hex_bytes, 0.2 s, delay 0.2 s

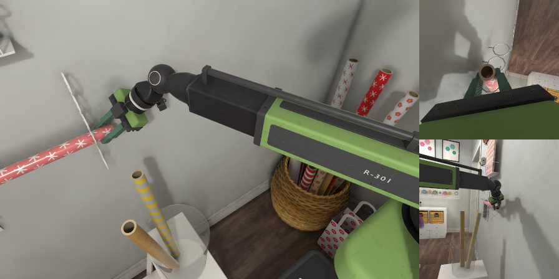R -317 582 556, -75 65 -11, 50 46 -74, 33. Camera 1719, -1 74 67, 100 2 0

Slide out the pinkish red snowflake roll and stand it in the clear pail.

8C27F372684A8007BCFFC
